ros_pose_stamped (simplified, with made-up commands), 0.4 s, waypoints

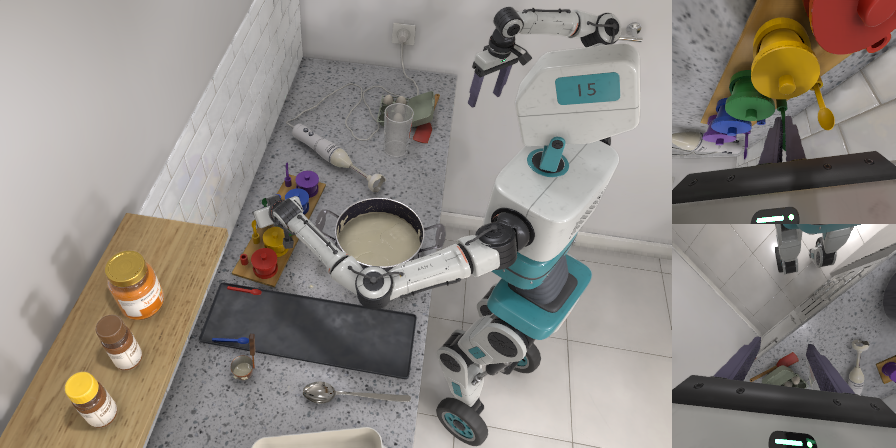R 372 -215 1194, 7 -2 -100, 32 95 0, 85. L 683 416 989, 67 -27 -70, 37 93 0, 6. Base. Camera -235 1132 2320, 42 -47 -77, -75 -66 -1
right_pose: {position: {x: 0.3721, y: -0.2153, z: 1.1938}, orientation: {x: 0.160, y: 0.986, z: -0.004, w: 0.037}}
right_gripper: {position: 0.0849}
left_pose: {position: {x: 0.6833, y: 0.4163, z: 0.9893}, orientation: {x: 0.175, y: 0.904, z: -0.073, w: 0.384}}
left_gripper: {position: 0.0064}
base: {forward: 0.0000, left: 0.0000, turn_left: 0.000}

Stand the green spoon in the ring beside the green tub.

right_pose: {position: {x: 0.3722, y: -0.2150, z: 1.1941}, orientation: {x: 0.160, y: 0.986, z: -0.004, w: 0.037}}
left_pose: {position: {x: 0.6833, y: 0.4162, z: 0.9899}, orientation: {x: 0.176, y: 0.904, z: -0.073, w: 0.384}}
left_gripper: {position: 0.0254}
base: {forward: -0.0001, left: 0.0000, turn_left: 0.000}
